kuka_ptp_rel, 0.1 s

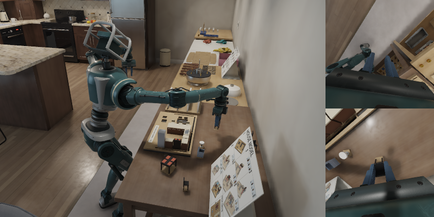R joints 114 65 -122 68 -77 85 -115, 488 -522 118, 1 0 -100, 90 43 1, 24. L joints 126 80 -109 119 -77 102 -69, 350 361 188, -1 1 -100, 95 -32 -1, 30. Torso joints 370. Base. Camera -499 -1367 855, 51 73 -46, 83 -56 1

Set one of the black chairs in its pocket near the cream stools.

R: PTP_REL {A1 1.76, A2 0.91, A3 0.47, A4 4.69, A5 -0.31, A6 1.31, A7 10.08}
R: GRIP(18.7)
